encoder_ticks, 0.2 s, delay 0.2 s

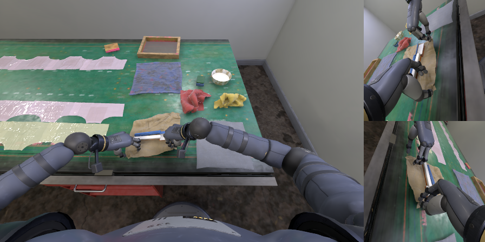R joints 40 25 -71 106 40 -59 11, 419 39 891, -1 0 -100, 47 88 0, 0, tips 17 42 122, 25 52 126, 5 40 122, -10 43 56, -22 41 51. L joints 0 61 -29 116 69 -43 -28, 390 228 884, 4 -6 -100, -55 83 -7, 48, tips 15 -14 124, 24 -77 126, 6 -78 126, -10 -40 63, -21 -39 58. Torso joints 804. Base. Head 0 55. Camera 122 0 1504, 57 0 -82, 0 -100 0
2500,2336,1236,3256,2500,1378,2169,0,17,42,122,25,52,126,5,40,122,-10,43,56,-22,41,51,2045,2737,1720,3372,2832,1564,1725,48,15,-14,124,24,-77,126,6,-78,126,-10,-40,63,-21,-39,58,804,0,0,2048,2048,2674

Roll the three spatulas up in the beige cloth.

2500,2336,1236,3256,2501,1378,2169,0,17,56,116,21,41,121,5,37,120,-10,44,55,-22,41,51,2073,2736,1698,3358,2888,1539,1637,50,15,-14,125,24,-79,125,6,-79,126,-10,-40,66,-21,-39,59,804,0,0,2048,2048,2674
